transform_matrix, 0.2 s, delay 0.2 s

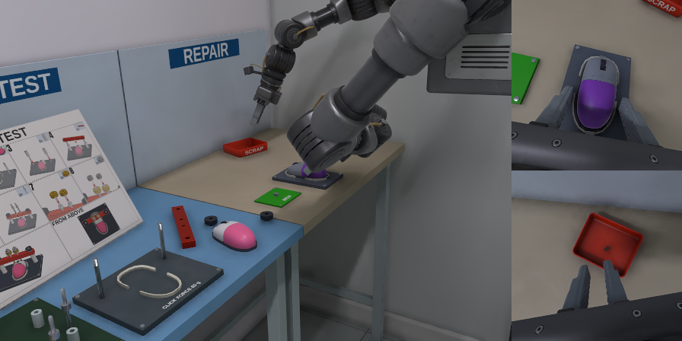R 711 -281 112, 41 10 -91, 23 -97 0, 20. L 448 -116 41, 68 -8 -73, -12 -99 0, 66. Base. Camera 5 1054 474, 45 -83 -33, -89 -46 -5
right matrix: 0.883 0.228 0.411 0.711 0.205 -0.974 0.099 -0.281 0.423 -0.003 -0.906 0.112; gripper: 0.020
left matrix: 0.723 -0.122 0.680 0.448 -0.091 -0.993 -0.080 -0.116 0.685 -0.004 -0.729 0.041; gripper: 0.066
base: 0.000 0.000 0.000

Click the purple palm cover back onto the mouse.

right matrix: 0.883 0.228 0.411 0.711 0.205 -0.974 0.099 -0.281 0.423 -0.003 -0.906 0.111
left matrix: 0.720 -0.126 0.683 0.447 -0.096 -0.992 -0.082 -0.114 0.688 -0.007 -0.726 0.061
base: 0.000 0.000 -0.001
